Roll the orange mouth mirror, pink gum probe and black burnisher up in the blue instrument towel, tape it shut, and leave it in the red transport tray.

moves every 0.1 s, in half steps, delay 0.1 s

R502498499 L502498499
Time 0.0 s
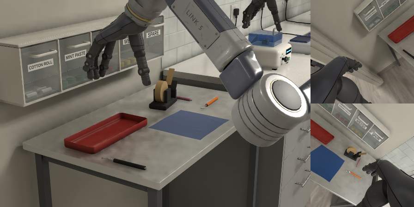C519 R583568645500600500416500555096t515488623i521606624m504606625r487607622l472604602e669562638 L479567484500600500584500445096t515512623i521394624m504394625r487393622l472396602e542566427

hold
Li501500500r500511501l500502501
R504500499 Li502500500m501500500r500542494l502524507
Li502500500m502500500r502563467l506554496
Lr503551448l507561468
Ll505539455
Ll501511465
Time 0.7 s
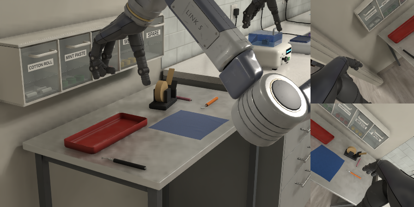C519 R584568645500600500416500555096t515488623i521606624m504606625r487607622l472604602e669562638 L479567484500600500584500445096t515512623i523395624m506394625r489457591l477450598e542566427

Ll500499484
Lr500499495l500499494
Ll501500497
Ri501500500r500489501l500498501
Ri502500500m501500500r500458494l502476507 Lr500500499
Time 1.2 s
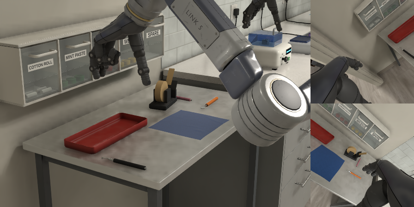C519 R584568645500600500416500555096t515488623i521606624m504606625r487607622l472604602e669562638 L479567484500600500584500445096t515512623i523394624m506394625r490460567l479461561e542566427

Ri502500500m502500500r502437467l506446496
Rm502500500r503449447l507439468
Rr502477457l505461455
Rl501489465
Rr500500496l500501484
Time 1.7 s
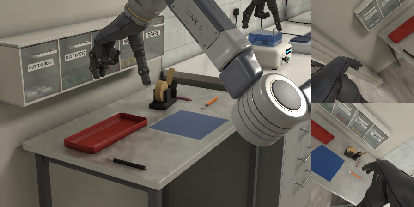C519 R584568645500600500416500555096t515488623i523606624m506606625r490540574l479538577e669562638 L479567484500600500584500445096t515512623i523394624m506394625r490460566l479461560e542566427

Rr500500498l500501494
R502494499r500500495l501500497 L503494500
R502480499r500500498e496480501 L503480500e498482501
R503466500r500500498e500466500 L504464499e500466500
R503462500r500501499e500462500 L504460499e500462500
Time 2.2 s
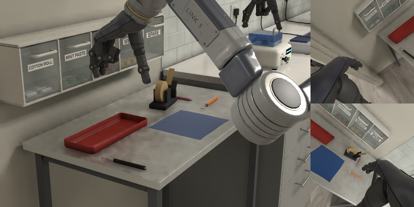C519 R583566645500600500416500555096t515488623i523606624m506606625r490540567l479539560e669560638 L479565484500600500584500445096t515512623i523394624m506394625r490460566l479461560e541565427

R504470499e498470501 L503470497e498470501
R502484499 L502484499
hold
hold
hold
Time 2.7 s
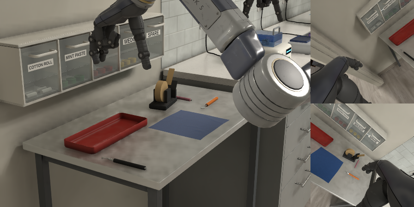C519 R584560645500600500416500555096t515488623i523606624m506606625r490540567l479539560e669554638 L479559484500600500584500445096t515512623i523394624m506394625r490460566l479461560e542558427

hold
hold
B503496501
B508489502
B515480504
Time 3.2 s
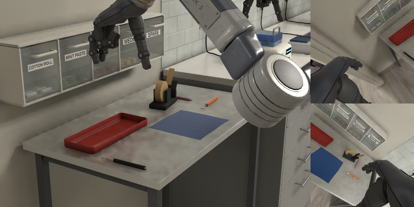C519 R583560645500600500416500554096t515488623i523606624m506606625r490540567l479539560e669554639 L479559484500600500584500445096t515512623i523394624m506394625r490460566l479461560e541558428

B521472506
B526465507
R504502507 B530459508
B534454509
B537450511
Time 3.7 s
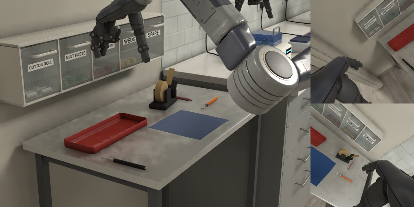C519 R579560664500600500415500553096t515488623i523606624m506606625r490540567l479539560e665554660 L478559501500600500585500447096t515512623i523394624m506394625r490460566l479461560e542558446

B539448511
B540448511
B539448511
B538449510
B536452509
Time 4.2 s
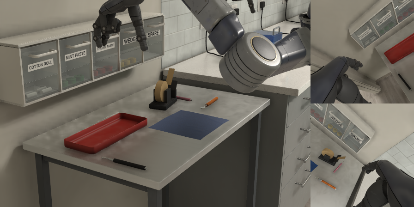C519 R570560697500600500413500549096t515488623i523606624m506606625r490540567l479539560e656554696 L476559530500600500587500451096t515512623i523394624m506394625r490460566l479461560e542558477

B532457509
B527463508
B523470507
B517477505
B511485503
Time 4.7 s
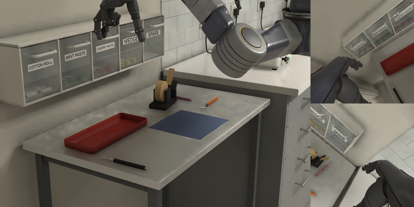C519 R562560723500600500411500546096t515488623i523606624m506606625r490540567l479539560e648554724 L474559553500600500589500454096t515512623i523394624m506394625r490460566l479461560e541558502

B505493501
hold
hold
hold
hold
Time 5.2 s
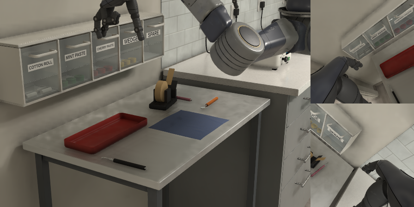C519 R561560727500600500411500546096t515488623i523606624m506606625r490540567l479539560e646554729 L473559556500600500589500454096t515512623i523394624m506394625r490460566l479461560e541558506

hold
hold
hold
hold
R498538479t500502501i500496501m500498500 L505538496500522500500t500498501i500504501m500502500
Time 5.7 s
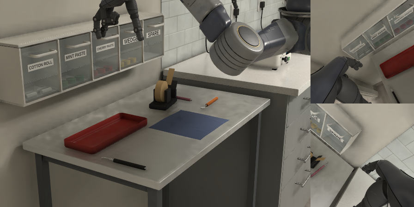C519 R560560727500600500411500546096t515488623i523606624m506606625r490540567l479539560e646554729 L473559556500600500589500454096t515512623i523394624m506394625r490460566l479461560e541558506

R493578461t500510501i500486501m500489500 L506578495500546500500t500490501i500514501m500511500
R489592457500502500500t500511501i501486501m500488500e503550500 L505594493500554500500t500489501i501514501m500512500e503546497
R489590457t500514501i501489500m500488500e503546497 L505592490500554500500t500486501i501511500m500512500e511564501
R491588455t500512500i500489500m500488500e500548497 L508590491501554502500t500488500i500511500m500512500e506568510
R492588454t500512500i500489500m500488500e496548495 L509590495501554502500t500488500i500511500m500512500e502554514
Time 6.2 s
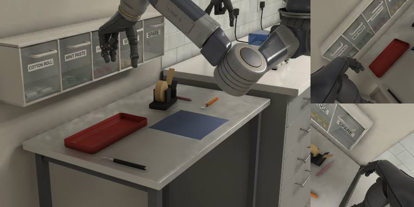C519 R558579718500600500412500547078t515500624i524591626m506594625r490540567l479539560e647565729 L474578555501600499566499425078t515500624i524409626m506406625r490460566l479461560e543572505

R494590455500502500500t500512500i500489500m500488500e495548494 L508590494500554500500t500488500i500511500m500512500e502544514
R492590457t500511500i500495500m500488500e492548491 L508590494500556500500t500489500i500505500m500512500e499540517
R489590457t500508500i500495500m500495500e489548491 L506590495500554500500t500492500i500505500m500505500e493530519
R491590455501502502500t500502500i500496500m500495500e488550489 L506590492500554500500t500498500i500504500m500504500e490524522
R492590457t500498500i500499500m500499500e488550486 L506590492500554503500t500502500i500501500m501500500e487518524
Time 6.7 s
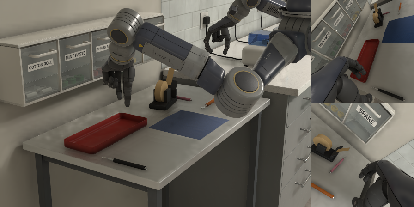C519 R555604706500600500412500547045t515517625i524578626m506576625r490540567l479539560e645578727 L475603553501600500520500402045t515483625i524422626m506424625r490460566l479461560e544585510

R492590457t500503499i500497499m500496499r500500499l500500499e486548483 L508590494500554503500t500497499i500503499m500504499r500500499l500500499e482514525
R492588457498502501500t500502500i500499500m500499500e484548482 L508590494500554500500t500498500i500501500m500501500e476508531
R492588457t500504500i500497500m500498500e483548480 L506590495500554500500t500496500i500503500m500502500e472504535
R492586462t500499500i500501500m500501500 L506586495500552503500t500501500i500499500m500499500
R493578467t499500500i500501500 L506578495500544503500t499500500i500499500r500500501
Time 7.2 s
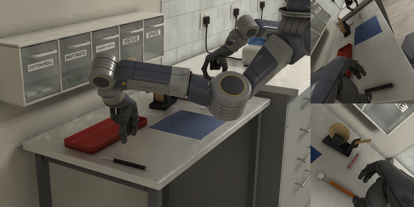C519 R552629694500600500413500549040t515519624i524574625m506574625r490540566l479539559e642591723 L477629551501600500469501405040t515481624i524426625m506426625r490460566l479461559e539588517

R498546479i500501500 L505546496498526501500i500499500
R502514493
L503498500500502500500
Lt501500500
Rt501500500
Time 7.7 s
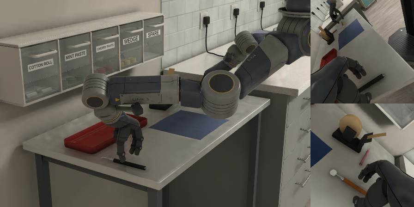C519 R551640689500600500413500549040t514519624i524574625m506575625r490540566l479539559e641598719 L477640550500600500449500414040t514481624i524426625m506425625r490460566l479461559e535589522

hold
hold
L503496500
R504498502
hold
hold
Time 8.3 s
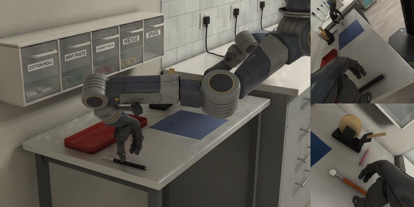C519 R551640689500600500413500549040t515519624i524574625m506575625r490540566l479539559e641598719 L477640550500600500449500414040t515481624i524426625m506425625r490460566l479461559e535589522

hold
R497518505500502500500t500505500i500495500m500496500 L499516508t500495500i500505500m500504500
R493536511e499506496 L496534514498500501500
R496534508t500505500i500495500m500496500 L498534510i500505500m500504500
R501522504500500500500t500504500i500495500m500496500 L501522504t500496500i500505500m500504500
R502510499t500504500i500495500m500496500 L503510500t500496500i500505500m500504500
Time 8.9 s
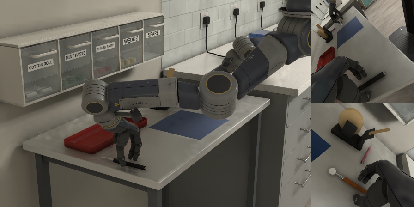C519 R550645691500600500413500550031t515524624i524569625m506571625r490540566l479539559e641599719 L476645552500600500449500414032t515477624i524431625m506429625r490460566l479461559e534590525

R502502499t500504500i500495500m500496500 Lt500496500i500505500m500504500
Rt500504500i500495500m500496500 Lt500496500i500505500m500504500
Rt500505500i500495500m500496500 Lt500495500i500505500m500504500
Rt500505500i500495500m500496500 Li500506500m500504500
Rt500505500i500494500m500496500 Lt499495500i500506500m500504500
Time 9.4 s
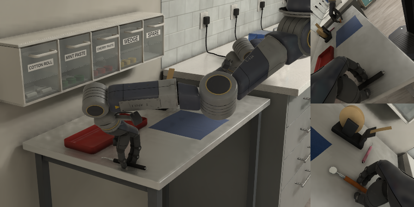C519 R550647691500600500413500550020t515528625i524562626m506564625r490540566l479539559e641599718 L476647552500600500449500414020t516471625i524438626m506435625r490460566l479461559e534591525

Rt500506500i500494500m500496501 Lt499495500i500506500m500504501
Rt500506500i500494500m500496501 Lt500495500i500506500m500504501
Rt500502499i500498499m500495500 Lt500500499i500502499m500505500
Rm500494499 Lt500500499m500506499
Rm500494499 Lm500506499
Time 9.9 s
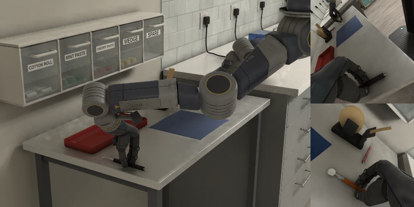C519 R550647691500600500413500550011t515532625i524556626m506558626r490540566l479539559e641599718 L476647552500600500449500414010t515468625i525443626m506441626r490460566l479461559e534591525

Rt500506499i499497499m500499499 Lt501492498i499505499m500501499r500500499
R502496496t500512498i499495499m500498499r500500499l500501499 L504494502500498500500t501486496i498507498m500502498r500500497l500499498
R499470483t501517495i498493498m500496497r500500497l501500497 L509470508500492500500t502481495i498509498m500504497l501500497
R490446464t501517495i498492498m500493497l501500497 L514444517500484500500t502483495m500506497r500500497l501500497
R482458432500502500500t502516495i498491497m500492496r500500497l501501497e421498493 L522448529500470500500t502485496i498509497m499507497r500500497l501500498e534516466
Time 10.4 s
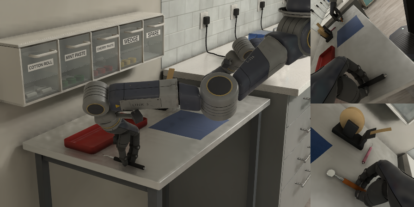C519 R549644689500600500413500550008t515533625i524556626m506557626r490540565l479539558e640599719 L477644553500600500452500412008t514466624i524444626m506442625r490460564l479461557e535591523

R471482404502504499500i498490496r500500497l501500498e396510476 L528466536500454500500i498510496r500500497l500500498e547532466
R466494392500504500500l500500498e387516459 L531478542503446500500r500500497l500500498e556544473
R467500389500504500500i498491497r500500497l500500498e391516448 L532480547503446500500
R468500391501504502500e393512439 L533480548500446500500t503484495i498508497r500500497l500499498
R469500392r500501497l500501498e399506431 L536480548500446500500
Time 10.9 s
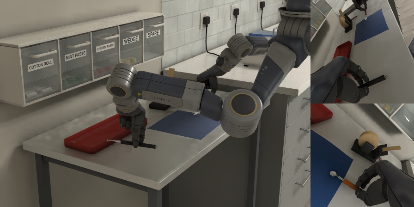C519 R541639665501600500415501552000t516538623i523549624m507556625r490540560l479540554e613601711 L483635563500600500491500400008t514467625i524446626m506443625r491460560l479461554e548600515

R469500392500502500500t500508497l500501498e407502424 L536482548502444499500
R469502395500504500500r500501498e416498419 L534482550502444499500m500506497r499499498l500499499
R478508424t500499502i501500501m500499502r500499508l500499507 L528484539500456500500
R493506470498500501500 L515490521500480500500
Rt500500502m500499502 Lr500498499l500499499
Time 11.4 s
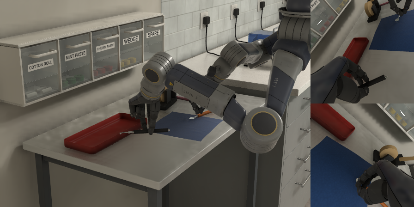C519 R533640637501600501417500555000t515542623i523551625m506551623r490540559l478540553e590602691 L492631575500600500539500408008t514467625i524445626m506443625r490459557l478459552e560610515

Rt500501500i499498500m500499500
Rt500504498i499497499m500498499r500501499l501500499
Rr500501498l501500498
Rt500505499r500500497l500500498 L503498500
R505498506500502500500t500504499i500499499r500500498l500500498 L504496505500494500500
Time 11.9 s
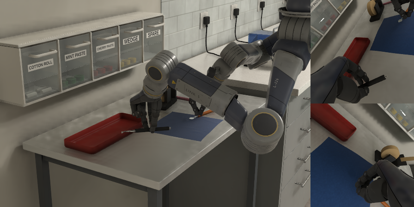C519 R533640637500600500416500555000t515541624i524550625m507550625r490540565l479539558e590602691 L492630576500600500541500409008t514467625i524445626m506443625r490458556l478458551e560610516

R513498528500506500500t500496501i501506501m500507501r499500500l500500499 L501492517500478500500
R520500548500510500500t500484500i502516501m501515500r500500502l500500502 L500488528500462500500
R522500554500512500500t500478500i500520500m500519500r500500502l500499502 L503486534500456500500t504484495i498509496r500499500
R523500552500512500500i500517500m499518500r500500502l500500502e530504529 L503486531500456503500
R523502549500512500500i499511499m499511500l500500501e530502527 L502486530500456503500
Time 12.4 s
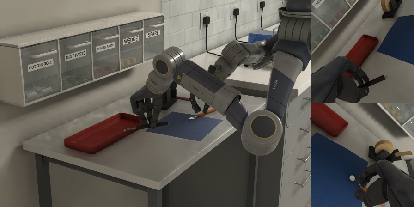C519 R536640645500600500420500560020t515529625i525564626m507563625r490540565l478539558e596604696 L492628581501600500562499421008t514467625i524445626m506443625r490457556l478458551e560612518

R520502546500512500500r500500501e532504525 L500486531500456500500
R520504546500512500500e532504523 L502486533500456500500
R516504541500510500500 L502488527500460500500
R511502522 L503492516500478500500
R505498506
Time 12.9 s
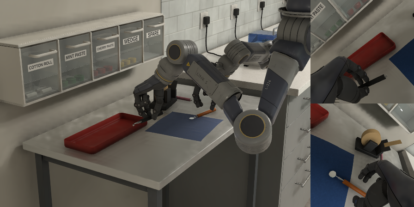C519 R541641658500600500427500569040t515519624i524575625m506574625r490540566l478539559e605605703 L491625589500600500588500452008t515467625i525445625m506443625r490457556l478458551e556614524

L502500499
R502498499
Lt504484495m500505498
hold
hold
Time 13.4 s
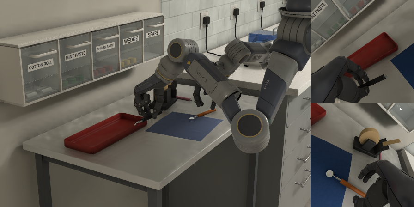C519 R541641659500600500427500569040t515519624i524575625m506574625r490540566l478539559e605605703 L491625590500600500589500454008t515467625i525445625m506443625r490457556l478458551e555614524

L504500502
hold
L503498500
hold
Rt500502500i500499500m500499500 Li497510496
R502510499501500502500t500505500i500496500m500495500 L503498500500498500500
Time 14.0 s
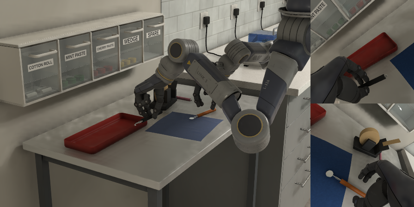C519 R541641659500600500427500569040t515519624i524575625m506574625r490540566l478539559e605605703 L492625590500600500589500454008t515467625i525445625m506443625r490457556l478458551e555614524

R500524497
R502528499t500504500i500496500m500495500
R503524500500498500500t500504500i500496500m500495500
R503514500i500496500m500495500
Rt500503500i500496500m500495500
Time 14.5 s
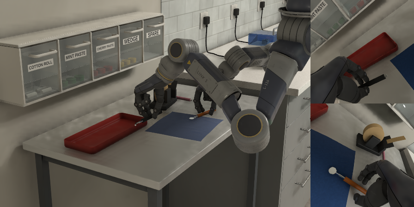C519 R541647658500600500427500568027t515525624i524569625m506567625r490540566l478539559e607607702 L492625590500600500589500455008t515467625i524445625m506443625r490457556l478458551e555614524

Rt500504500i500496500m500495500
Ri500496500m500495500
Rt500504500i500496500m500495500
Rt500505500i500496500m500495500
Ri500495500m500495500
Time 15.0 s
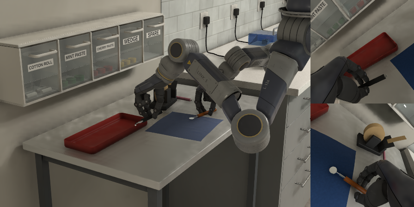C519 R541647658500600500427500568017t515529624i524563625m506559625r490540566l478539559e607607702 L492625590500600500589500455008t515467625i524445625m506443625r490457556l478458551e555614524

Rt500505500i500495500m500495500
R501502502t500505500i500495500m500495500
Rt500501500i500495500m500500499
Rm500501499
Rt500508498i499498499m500496498
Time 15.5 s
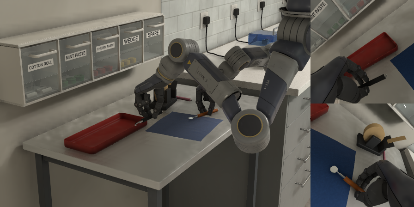C519 R541647658500600500427500568010t515531625i525557626m506555625r490540566l478539559e607607702 L492625590500600500589500455008t515467625i524445625m506443625r490457556l478458551e555614524

Rt501514496i498496498m500493498r500500497l501500498
Rt501519494i498495497m499492497
R503502500i499494498m499493497r500500497l501501497
R498480491500498500500i499494498r500500497
R492452478500494500500t501516495m500492497r500500497l501500498e468480496
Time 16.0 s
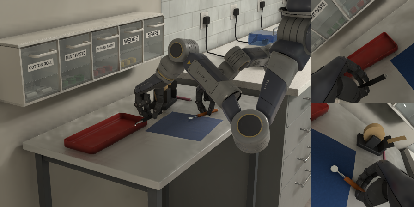C519 R541646658500600500427500568008t515533624i524557625m506554625r490540563l479540556e607607702 L492625590500600500589500455008t515467625i524445625m506443625r490457556l478458551e555614524

R478452453501484502500m500492496r500500497l500500498e450474485
R467474423501472502500e441478471
R458492407500464500500r500501497l500500498e441482461
R455498404498464501500e444482456
R464510420498470501500r500501498l500501498
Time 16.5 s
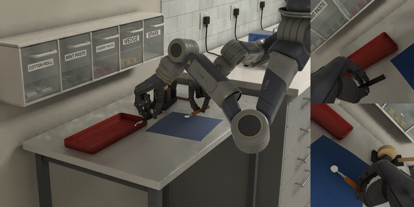C519 R532639640500600501413500550008t515533624i524556625m507554625r490540559l479540553e594602696 L492625590500600500589500455008t515467625i524445625m506443625r490457556l478458551e555614524

R478524446498478501500
R490530472498488501500r499501499
R497532490
R500522497m499491496r499501499l500501499
Lt505484495i497511496m499504499
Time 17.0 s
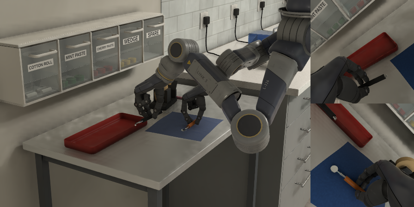C519 R527646629500600500407500537008t515533624i524556625m507554625r490542557l478541552e589602689 L492625590500600500589500455008t515467625i524445625m506443625r490457556l478458551e555614524

R503500500
hold
Rt501514496i499494498m499492496r500501499
Rt500506498i499497499m499496498r500501500
R501498502t500499500i500501500m500501500r500499500
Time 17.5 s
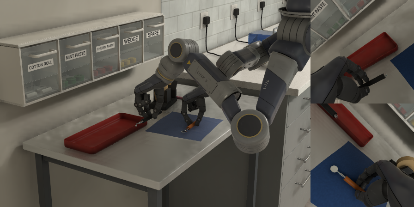C519 R527646629500600500407500537008t515532625i524556625m507554625r490542556l478542551e589603689 L492625590500600500589500455008t515467625i524445626m506443626r490457556l478458551e555614524

R501486502t500498500i500502500m500502500r500499500 L517508530
R504470502t500498500i500503500m500503500 L535520570500496500500e487510532
R524464519500492500500t500497500i500504500m500504500e509486529 L546526595500494500500e479512544
R550466544500480500500t500492500i500510500m500512500r500500503l500499501e539490561 L548524601501494502500e476512552
R570472564500472500500t500488500i500515500m500517500r500499503l501497503e571496584 L550526599501494502500e475510558
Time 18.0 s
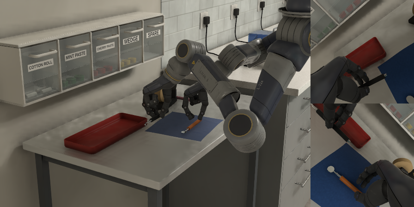C519 R530640632500600500406500533016t515529625i524561625m507559626r490541556l478542551e589601691 L499630605500600500591500458008t515467625i524445626m506443626r490457556l478458551e553616530

R582480572500466500500t500492500i500512500r500499507l500499504e596494592 L550526596500494500500e474506562
R586486571500464500500l500499503e615486589 L549528595500496500500t503485495m500504498e475504566
R586488571502464499500r500499504l500500502e628474583 L546528595500496500500e476500570
R585486572500466497500m499500500r500500502l501500502e641460574 L538532576500496500500e487502558
R585486575500466497500r500500502e652444562 L524536547501496502500e501506536
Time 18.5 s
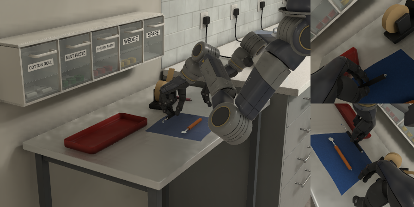C519 R552636651499600500400499501040t515519625i524574625m507575626r490540564l478540556e617598715 L511638631500600500593500462008t515467625i524445626m506443626r490457556l478458551e546617548

R586488574500464500500r500500502l500500502e661426547 L515538524e509510514
R585488572500464500500l500500502 L508536509e513512502
R584486571500466497500r500500501 L503522500
R582486569500466497500 L500508497
R557490552500476500500l501500501
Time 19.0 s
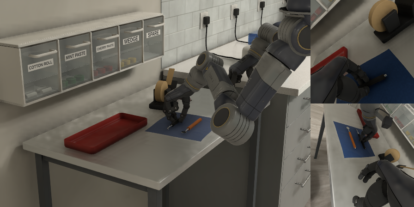C519 R575632671500600500405500468040t515519625i524574625m506574626r490540566l478540558e660575726 L514646637500600500593500463008t515467624i524445626m506443626r490457556l478458551e548620552

R523496525
R502500506l500499501
hold
hold
hold
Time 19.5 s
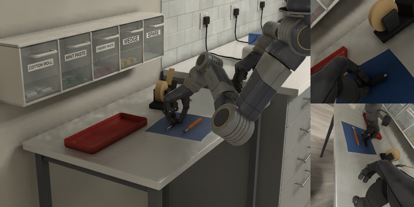C519 R580631676500600500408500461040t515519625i524574625m506574626r490540566l478539560e671563723 L514646637500600500593500463008t515467624i524445626m506443626r490457556l478458551e548620552

R503498497 L502498496
R502498496 L500498494
hold
R502500496 L500498497
hold
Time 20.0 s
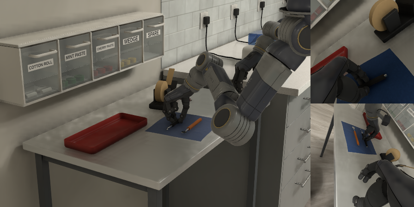C519 R580631676500600500408500461040t515519625i524574625m506574626r490540566l478539560e671563723 L514646636500600500593500463008t515467624i524445626m506443626r490457556l478458551e548620552

hold
Lt502490497i498508497m500503499
L502494499t501497499i499502499m500501499
L502480499t500501500i500499500m500499500
L504468502500504500500t500502500i500497500m500497500
L514466517498522501500t500503500i500497500m500496500
L524472535498540504500t500504500i500495500m500495500
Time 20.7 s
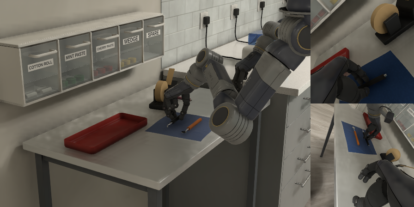C519 R581631676500600500408500461040t515519625i524574625m506574626r490540566l478539560e671563723 L514642636500600500593500462012t515469625i524443626m506441626r490457556l478458551e547619552

L531482549498550504500t500511500i500485500m500488500r500500503l500500503e474478509
L536490558500552503500t500511500i500484500m500487500r500502506l500501504e473476515
L538496560500550503500t501507500r500501504l501502506e474478519
L538500560500550503500r500502505l500501503
L538500560501550504500r500501504
